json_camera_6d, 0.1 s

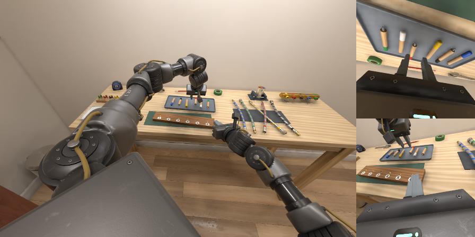R 192 22 696, -19 -34 92, 98 -13 16, 0. L 107 -134 882, 4 32 95, -100 -5 6, 31. Camera 534, 0 -76 -65
{"right": {"position": [0.192, 0.022, 0.696], "rotation": [-0.069, -0.930, -0.360, 0.979, -0.133, 0.156], "gripper": 0.000}, "left": {"position": [0.107, -0.134, 0.882], "rotation": [-0.069, 0.946, -0.315, -0.997, -0.055, 0.055], "gripper": 0.031}}

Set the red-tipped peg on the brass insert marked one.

{"right": {"position": [0.192, 0.022, 0.696], "rotation": [-0.069, -0.930, -0.360, 0.979, -0.133, 0.156], "gripper": 0.000}, "left": {"position": [0.112, -0.141, 0.889], "rotation": [-0.086, 0.946, -0.314, -0.995, -0.065, 0.075], "gripper": 0.031}}
